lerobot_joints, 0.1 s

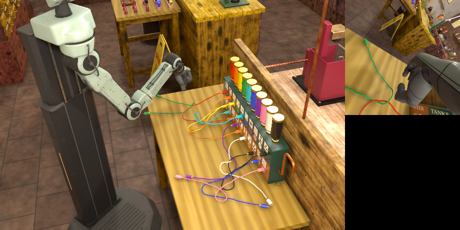R joints -82 22 97 8 -85 -42, 139 608 130, 29 6 -95, -49 87 -10, 13, tips 23 34 129, 23 79 131, 8 53 89, -14 48 79. Torso joints 663. Base. Camera 1251 -811 1331, -52 60 -61, 78 62 -6
{"j1.pos": -82.2, "j2.pos": 21.8, "j3.pos": 97.4, "j4.pos": 7.9, "j5.pos": -85.4, "j6.pos": -41.8, "grip.pos": 11, "thumb_x.pos": 22.8, "thumb_y.pos": 33.9, "thumb_z.pos": 128.7, "index_x.pos": 23.3, "index_y.pos": 79.1, "index_z.pos": 130.6, "middle_x.pos": 8.3, "middle_y.pos": 52.7, "middle_z.pos": 89.3, "ring_x.pos": -13.5, "ring_y.pos": 48.3, "ring_z.pos": 79.2, "t1.pos": 662.5, "forward.pos": 0.0, "left.pos": 0.0, "turn_left.pos": 0.0}

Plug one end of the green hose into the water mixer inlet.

{"j1.pos": -84.1, "j2.pos": 20.9, "j3.pos": 96.5, "j4.pos": 10.0, "j5.pos": -85.4, "j6.pos": -32.0, "grip.pos": 11, "thumb_x.pos": 22.8, "thumb_y.pos": 33.7, "thumb_z.pos": 128.7, "index_x.pos": 23.3, "index_y.pos": 79.6, "index_z.pos": 130.6, "middle_x.pos": 8.3, "middle_y.pos": 52.8, "middle_z.pos": 88.9, "ring_x.pos": -13.5, "ring_y.pos": 48.3, "ring_z.pos": 79.3, "t1.pos": 662.5, "forward.pos": 0.2, "left.pos": 0.0, "turn_left.pos": 0.0}
